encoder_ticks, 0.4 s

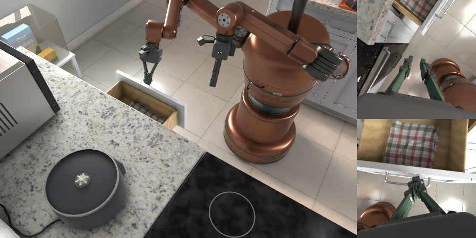R joints 83 117 -57 121 103 -62 9, 632 -492 846, 43 8 -90, 35 -93 9, 0. L joints 142 27 -68 80 112 -102 19, 592 -154 1025, 18 -2 -98, -92 -35 -16, 25. Torso joints 116. Camera 1342 189 1817, -50 -35 -79, -56 83 -1
2995,3384,1394,3426,3224,1340,2145,0,3668,2357,1279,2961,3327,883,2269,25,116

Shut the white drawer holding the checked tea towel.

2948,3268,1391,3357,3004,1468,2403,0,3668,2355,1279,2957,3326,882,2267,25,115
